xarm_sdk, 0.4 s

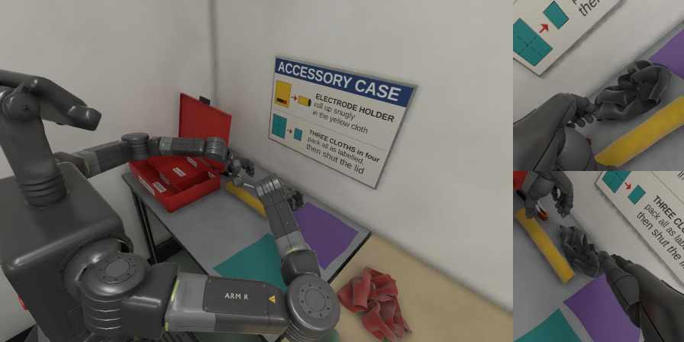R 536 -169 970, 9 3 -100, 93 34 9, 30, tips 55 104 74, 26 144 97, 4 153 102, -18 145 97, -40 122 85. L 633 71 934, 12 -1 -99, -99 10 -12, 74, tips 15 -2 124, 21 -92 125, 4 -92 125, -13 -92 122, -27 -90 109. Base. Camera -5 -537 1559, 64 54 -55, 67 -74 5
right.set_servo_cartesian([536.3, -168.7, 969.9, 174.6, 0.2, 110.2])
right.set_gripper_position(263)
right.move_thumb(55.1, 103.9, 74.2)
right.move_index(26.3, 143.9, 96.7)
right.move_middle(3.9, 153.3, 101.9)
right.move_ring(-18.0, 144.7, 97.1)
right.move_little(-39.9, 122.5, 85.4)
left.set_servo_cartesian([633.2, 71.3, 933.8, -173.2, 0.2, -95.6])
left.set_gripper_position(659)
left.move_thumb(14.6, -2.2, 124.5)
left.move_index(21.3, -91.6, 125.4)
left.move_middle(3.6, -91.5, 125.1)
left.move_ring(-13.0, -91.8, 121.5)
left.move_little(-27.0, -89.8, 108.9)
base.move(0.0, 0.0, 0.0)

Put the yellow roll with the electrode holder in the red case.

right.set_servo_cartesian([536.3, -168.6, 970.3, 174.6, 0.2, 110.2])
right.set_gripper_position(264)
right.move_thumb(55.1, 103.8, 74.3)
right.move_middle(4.0, 152.7, 102.7)
right.move_ring(-18.1, 144.8, 97.1)
right.move_little(-39.9, 122.6, 85.3)
left.set_servo_cartesian([647.7, 59.0, 911.9, -172.3, 0.5, -93.6])
left.set_gripper_position(663)
left.move_thumb(14.6, -2.6, 124.4)
left.move_index(21.3, -91.8, 125.3)
left.move_middle(3.7, -91.7, 125.2)
left.move_ring(-13.0, -91.2, 121.5)
left.move_little(-27.5, -92.7, 107.7)
base.move(0.2, 0.0, 0.0)
